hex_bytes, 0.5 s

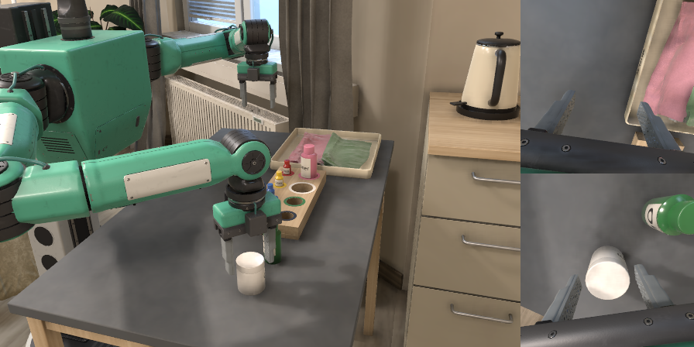R -36 495 723, 0 100 0, 90 0 44, 68. L -19 390 1401, 0 100 0, 95 0 -31, 79. Base. Camera 1355, -1 41 91, 100 4 0

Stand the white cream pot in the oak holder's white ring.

8077FF8D880080080062A80080080080080080048C800800800
